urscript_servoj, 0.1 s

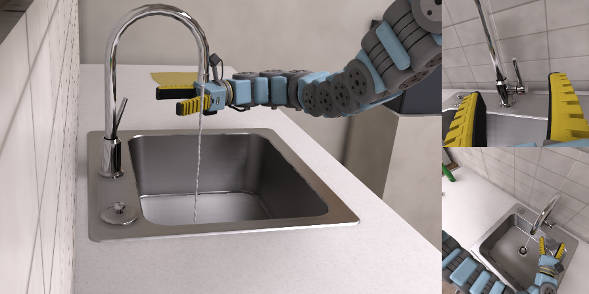R joints -25 14 11 9 102 -34 76, 592 385 134, -33 94 -3, 94 33 7, 80. Torso joints 381. Base. Camera -532 563 474, 90 -25 -37, -24 -97 7
servoj([-0.4329, 0.2447, 0.1861, 0.1568, 1.7788, -0.5889, 1.3234])
rq_move(33)
set_torso([0.381])
set_base([0.000, 0.000, 0.0000])

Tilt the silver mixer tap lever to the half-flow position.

halt
